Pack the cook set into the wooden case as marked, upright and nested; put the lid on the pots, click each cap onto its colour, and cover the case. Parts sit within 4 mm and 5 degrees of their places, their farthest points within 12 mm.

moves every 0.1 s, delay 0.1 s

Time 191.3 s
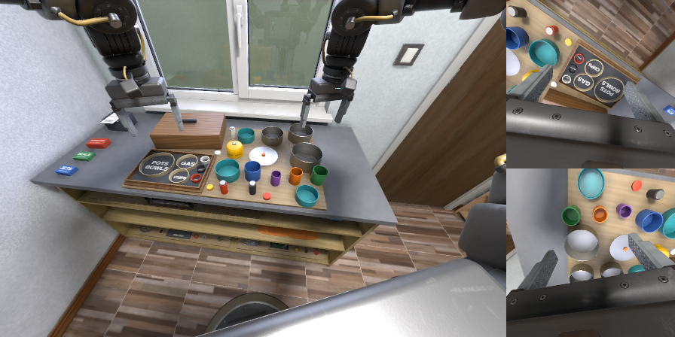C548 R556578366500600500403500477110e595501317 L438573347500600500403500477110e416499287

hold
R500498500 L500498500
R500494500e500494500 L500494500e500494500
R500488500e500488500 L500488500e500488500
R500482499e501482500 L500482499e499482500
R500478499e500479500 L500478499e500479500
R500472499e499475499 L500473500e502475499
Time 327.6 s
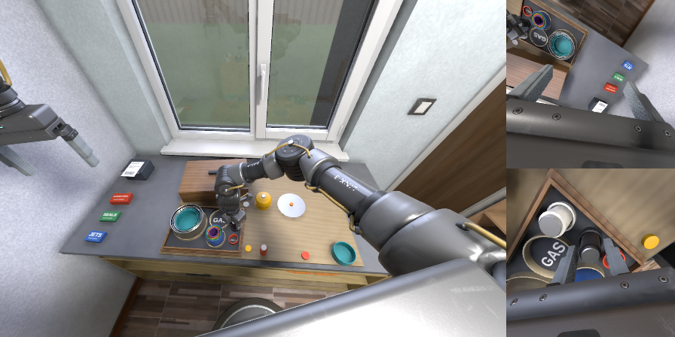C548 R483687334500600500579500438040e534584333 L401573311500600500403500477110e378497253

R500488500
R500476500
R502469498
R512469490e516476510
R524477480499500500504
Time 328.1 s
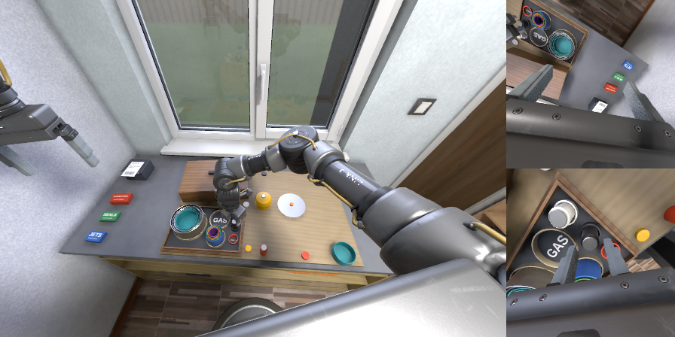C548 R484677333500600501579500438040e536579335 L401573311500600500403500477110e378497253

R535489472
R540499468
R541505465
R541506466500500500500
R538507468
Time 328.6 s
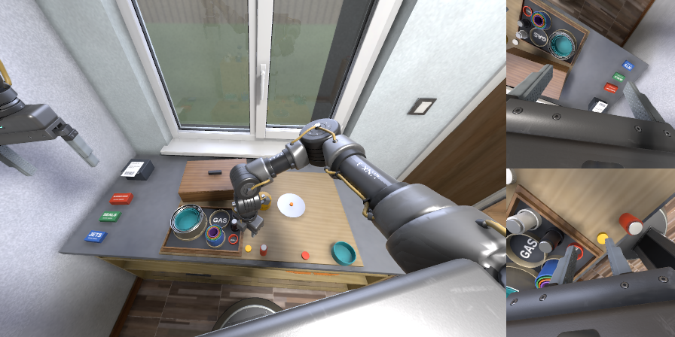C548 R503674317500600500579500438044e553577340 L401573311500600500403500477110e378497253

R534509471e519510500
R525511478e513510499
R516511486e508509499
R507507494
hold
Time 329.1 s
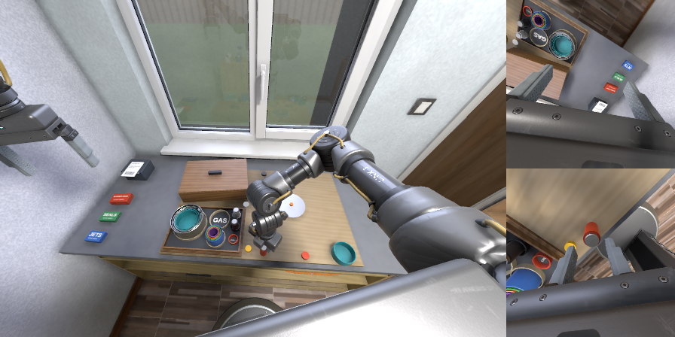C548 R514678308500600500579500438044e559581340 L401573311500600500403500477110e378497253

R500500500
hold
hold
R500511500
R500521500
R500524500
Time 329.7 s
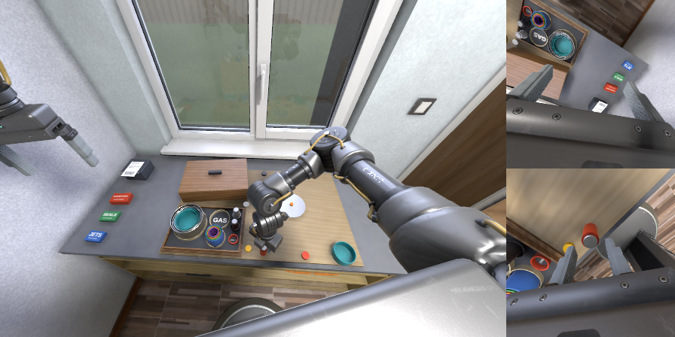C548 R515679308500600500579500438044e559583339 L401573311500600500403500477110e378497253

R500518501
R500513500
R500508499500500500460
R500505499500500500460
R500503500500500500460
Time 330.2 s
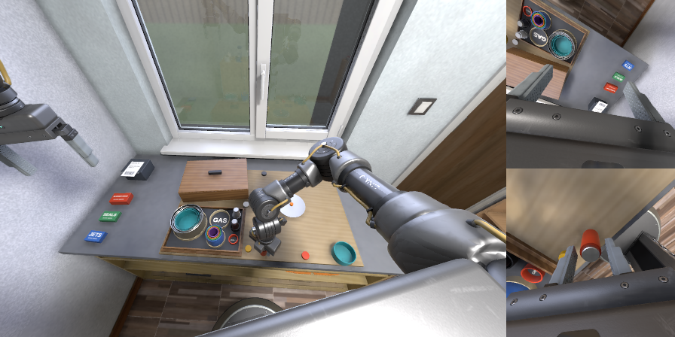C548 R515688308500600500579500438044e560590337 L401573311500600500403500477110e378497253

R500501500500500500465
hold
hold
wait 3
R501496500
R500489501
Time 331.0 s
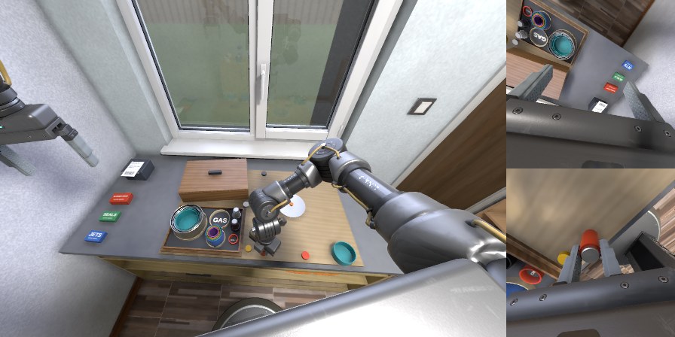C548 R515689308500600500579500439028e560590337 L401573311500600500403500477110e378497253

R498477501
R493470502
R479475507
R463486513e469484500
R452495517
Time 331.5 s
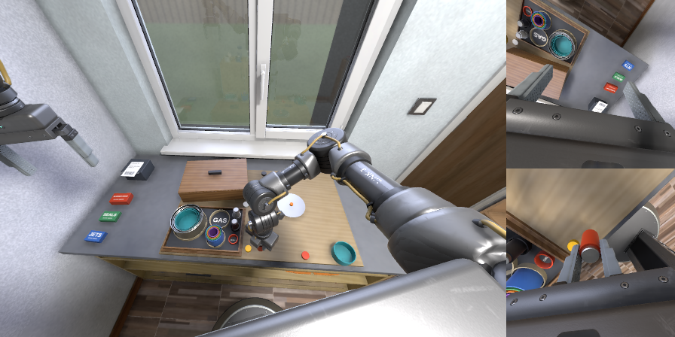C547 R509678310500600500579500439028e557583339 L401573311500600500403500477110e378497253

R449499518
R453501517
R458502515
R468504512
R479505508
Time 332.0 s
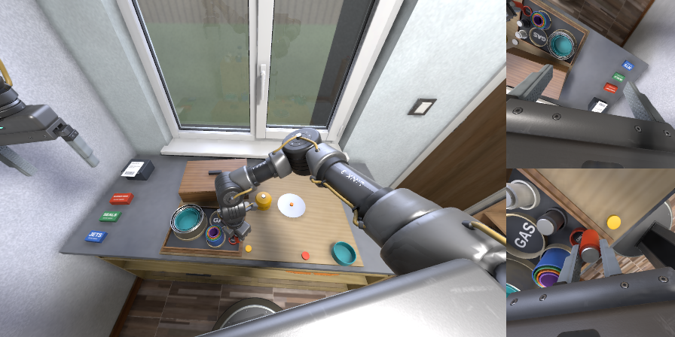C548 R486679318501600499579499439028e539581335 L401573311500600500403500477110e378497253

R490503504
R497501501
hold
hold
hold
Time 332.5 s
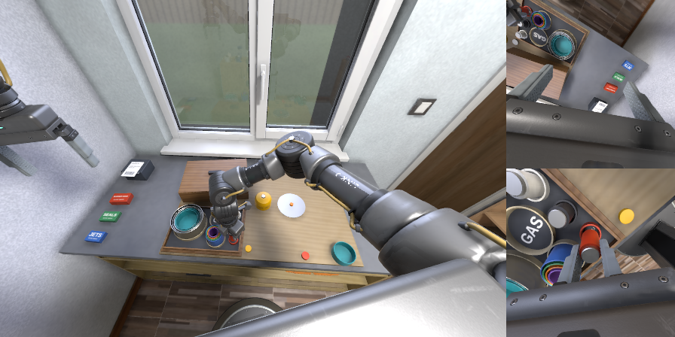C548 R482680319500600500579500439028e534582333 L401573311500600500403500477110e378497253

hold
hold
R501500500
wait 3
R500504500
R500508500
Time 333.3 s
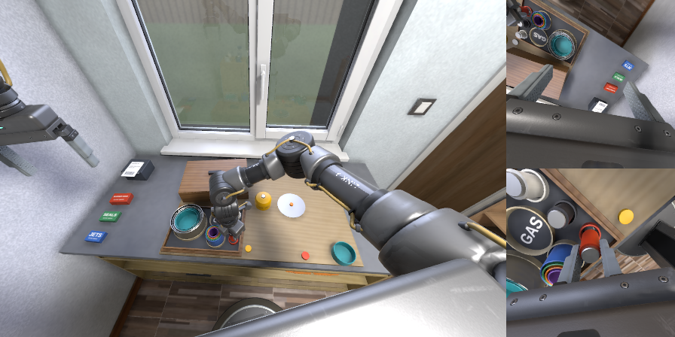C548 R483680319500600500579500439028e534582334 L401573311500600500403500477110e378497253

R500512500
R500513500
R500512500
R500509500
R500506499
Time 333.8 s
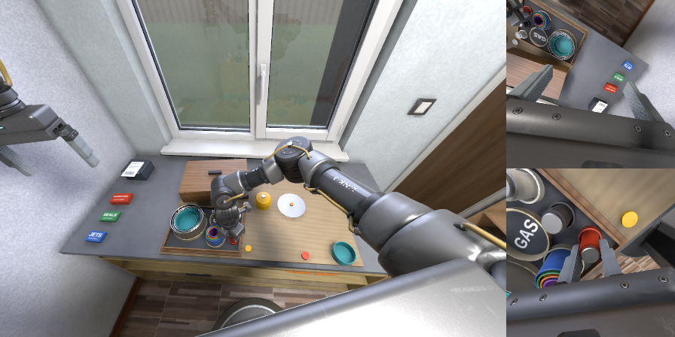C548 R483685319500600500579500438028e533586332 L401573311500600500403500477110e378497253

hold
hold
R500501500500500500512
hold
hold
hold
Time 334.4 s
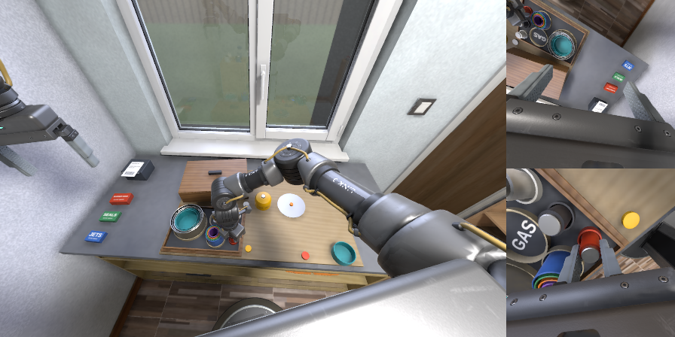C548 R483687319500600500579500439034e533587332 L401573311500600500403500477110e378497253

hold
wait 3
R500494500
R500486500
R501474500
R505467499e507475509
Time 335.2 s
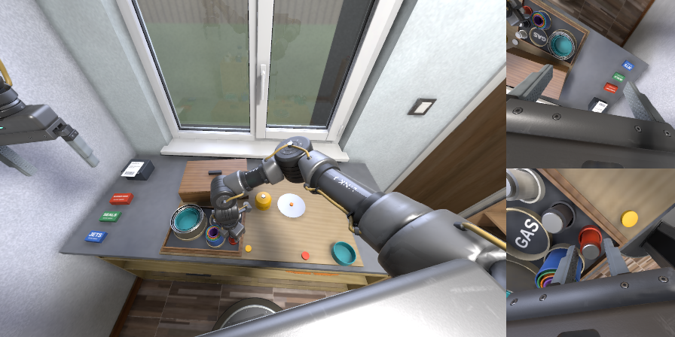C548 R483682319500600500579500439040e534583333 L401573311500600500403500477110e378497253

R522473497e520479512
R541486495500500500506e536487514
R554497493
R557501494
R558504493
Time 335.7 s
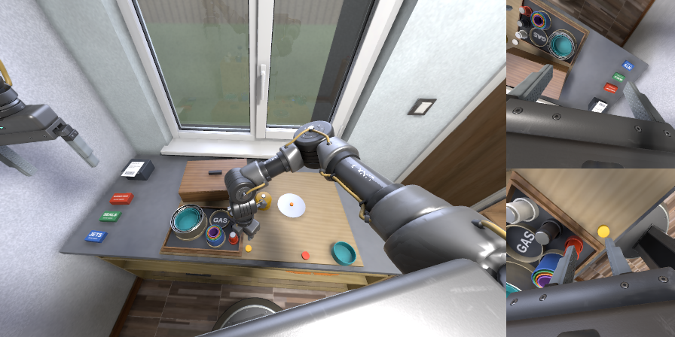C548 R502674317500600500579501439046e551578339 L401573311500600500403500477110e378497253

R557504493
R555504492
R557504492
R556504493e553500496
R558505493e556498493
